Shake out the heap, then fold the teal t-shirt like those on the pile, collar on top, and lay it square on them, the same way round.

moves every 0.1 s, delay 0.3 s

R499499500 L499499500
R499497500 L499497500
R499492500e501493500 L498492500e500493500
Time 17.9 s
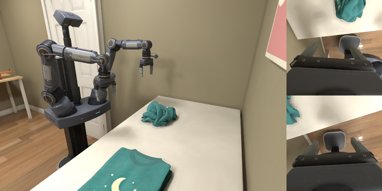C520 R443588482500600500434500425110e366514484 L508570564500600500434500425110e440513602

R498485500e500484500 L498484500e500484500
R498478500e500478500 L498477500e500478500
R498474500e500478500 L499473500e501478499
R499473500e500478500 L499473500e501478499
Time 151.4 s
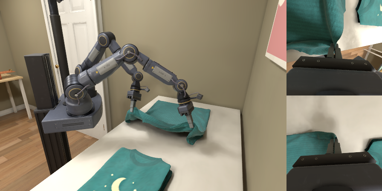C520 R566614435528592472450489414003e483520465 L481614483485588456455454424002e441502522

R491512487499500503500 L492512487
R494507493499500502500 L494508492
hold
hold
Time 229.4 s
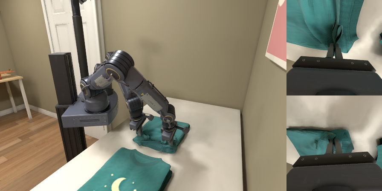C520 R538637433517594530454534418006e477524402 L496637456514596524453528416005e457530493

hold
R499499501500501501522 L499499501500500500523
R498499500 L498500499
R494499493499500501500 L495501493499500501500
R490500485497500502500 L490501485497500502500
R488501480496500502500 L488500481496500502500
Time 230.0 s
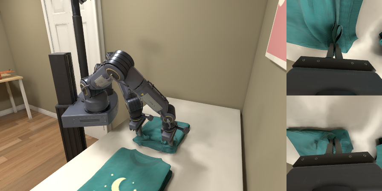C520 R538637433517594530453534418006e477524402 L496637455514596524453528416007e457530493

R488500481495500502504 L488499481495500502504
R491494488495500503500 L492494488495500503500
R496485495495500503504 L496486495494500503504
R498475499494500503500 L498476499494500503500
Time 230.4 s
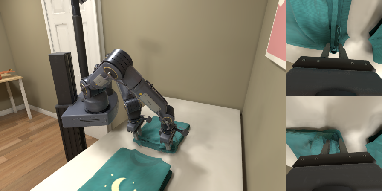C520 R535637426514596526452529417032e475523402 L492637449511597520452523415032e457532492

R498467499494500503504 L498468499494500503504
R498464499494500503500e491477513 L498464499495500503500
R498463499494500503503 L499462499495500503503
R499466501495500503500 L499466501496500503500
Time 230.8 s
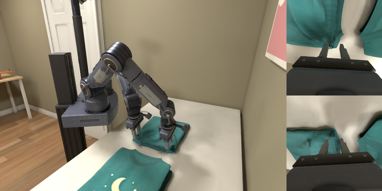C520 R533628423509598517451520415040e474513407 L490629446506599511451513414040e458524496

R502466504495500503504 L502466505496500502503
R504468507494500503500 L504469509497500501500
R506468510494500503503 L506468511497500501504
R508468512495500504500 L507468514497500502500
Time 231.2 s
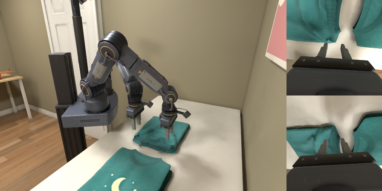C520 R533616423506599510450512414047e471506412 L491616446503600505451506413046e459517502

R508470512495500503500 L508470515498500502500
R505479509 L506480510499500501500
hold
R499499500500500500500
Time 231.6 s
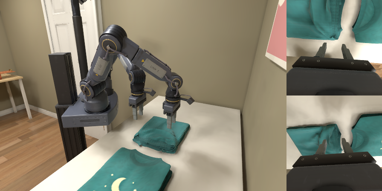C520 R537601428500600501450501413050e471500420 L494601451500600501451501413050e460506512

hold
L499499502
L501499503
L505500507500498500500
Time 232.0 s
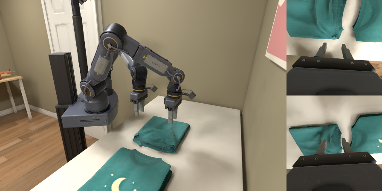C520 R537599428500600500450500413050e470499420 L495599452500600500451500413050e461505513

L511501512500495501500e511501508
L517501519500493501500e516501514
L523502526500490501500e521501519
L527504532500488501500e524502524
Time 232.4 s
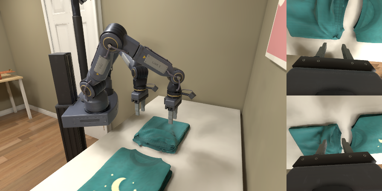C520 R537599428500600500450500413050e471499420 L497600454500600501452500412050e461505514

R499499501 L531505538500486502500e527504529
L533505544499484502500e527504534
L535506551500482501500e528504540
L535507556500481501500e527506545
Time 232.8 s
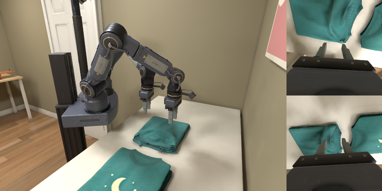C520 R537599428500600500450500413050e471499420 L509601467497600500469499405050e472506525

L534508561500481501500e525508549
L532508565500480501500e521508552
L528508566500479501500e517508553
L525509568500479500500e513509554
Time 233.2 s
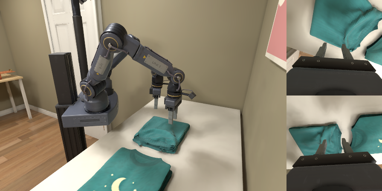C520 R537599428500600500450500413050e471499420 L524605489495600499495499400050e483508543

L521510570501479499500e508510555
L517508568501481499500e503510552
L512508566501482499500e499510549
L509507563501482499500e496509546
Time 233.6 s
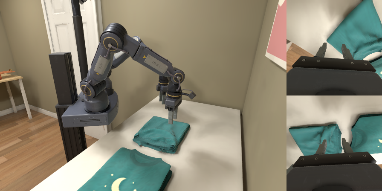C520 R537599428500600500450500413050e471499420 L536609518496600498526499403050e489511566

L505507559501483499500e494508542
L503505552501485499500e492507536
L500505545501488499500e492507530
L500504539502490498500e492506525
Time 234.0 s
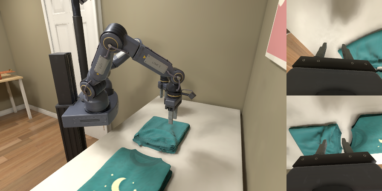C520 R537599428500600500450500413050e470499420 L541611541497600498547499412050e488514582

L499502530502492498500e493504519
L498502521501494499500e495504513
L498501513500496500500e497503508
hold
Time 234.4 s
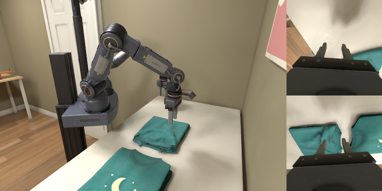C520 R537599428500600500450500413050e470499420 L541614559500600500562500421050e484516595

hold
hold
hold
hold
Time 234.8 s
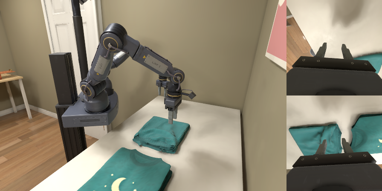C520 R537599428500600500450500413050e470499420 L541614564500600500566500424050e483517600

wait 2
R499499501
R500500505500498500500
R501501513501496500500
R503502523501493500500
R504503533501489500500e513501511
R503505542502486500500e515500517
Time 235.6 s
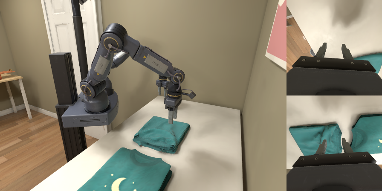C520 R538599431500600501453501412050e471500421 L541614564500600500565500424050e483517599

R501506550503483500500e517499521 L499500500
R499506556502481500500e518500524
R497506560502480500500e518499529
R492507564502478500500e517499533
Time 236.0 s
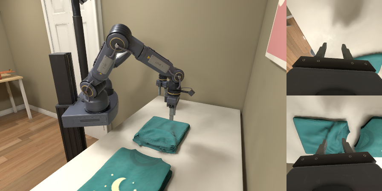C520 R539601444499600503467503406050e475500424 L541614564500600500565500424050e483517599

R489506565502477499500e514497536
R484506564501476499500e512497539
R480506563500476499500e509496542
R477505559500477499500e505496543
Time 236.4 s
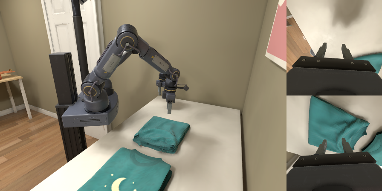C520 R538604470498600505497505400050e482499436 L541614564500600500565500424050e483517599

R475505553499478499500e502496542 L499499500
R475505546499479499500e498497540
R475505541499481499500e496497538
R476504535499483498500e494497534
